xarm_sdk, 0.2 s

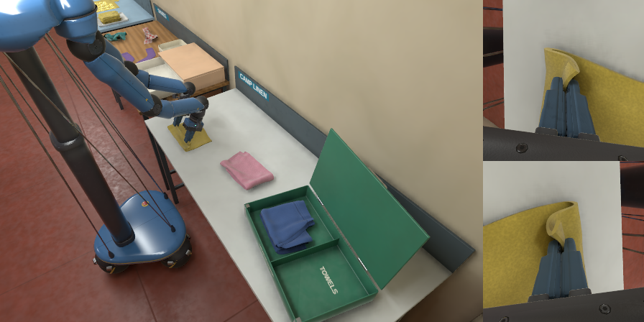R 394 -81 38, -50 4 -87, -86 8 50, 5. L 407 89 37, -50 4 -86, 86 -5 -50, 5. Base. Camera -36 -1313 1111, 38 60 -70, 83 -56 -4
right.set_servo_cartesian([393.8, -81.1, 38.0, 150.0, -0.3, -94.8])
right.set_gripper_position(42)
left.set_servo_cartesian([406.7, 89.1, 36.8, -149.7, -0.3, 86.2])
left.set_gripper_position(46)
base.move(0.0, 0.0, 0.0)

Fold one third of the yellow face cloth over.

right.set_servo_cartesian([392.7, -81.1, 38.2, 150.1, -0.4, -94.8])
right.set_gripper_position(0)
left.set_servo_cartesian([405.4, 89.4, 37.4, -149.9, -0.4, 86.2])
left.set_gripper_position(45)
